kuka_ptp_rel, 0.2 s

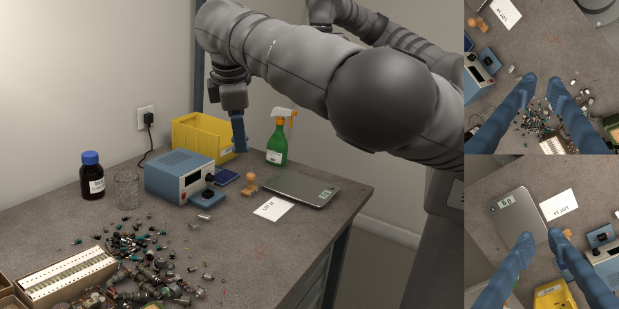R joints 108 38 -82 112 -109 123 -119, 423 -120 348, -4 6 -100, 44 90 4, 18. L joints 132 60 -120 107 -80 93 -138, 469 251 335, 0 -38 -93, -48 81 -33, 15. Camera 177 941 642, 37 -83 -41, -90 -43 6

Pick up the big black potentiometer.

R: PTP_REL {A1 -0.94, A2 0.14, A3 0.62, A4 -1.41, A5 -0.08, A6 0.27, A7 6.74}
L: PTP_REL {A1 -3.87, A2 2.51, A3 0.84, A4 -0.44, A5 2.73, A6 -5.82, A7 4.64}
